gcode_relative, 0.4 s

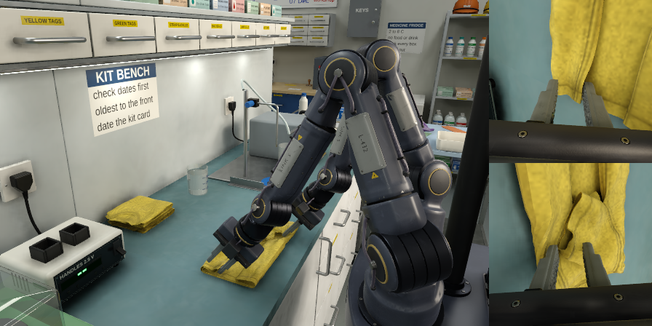R 399 -60 33, 61 2 -79, 79 3 61, 27. L 476 170 28, 61 2 -79, -79 -2 -61, 28. Base. Camera 58 833 567, 44 -84 -33, -89 -46 1

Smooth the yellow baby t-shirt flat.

T1 G91 G1 X-2.2 Y-0.5 Z3.6 A0.0 B0.0 C0.0 S28.1
T2 G91 G1 X-2.4 Y0.6 Z3.6 A0.0 B0.0 C0.0 S28.4
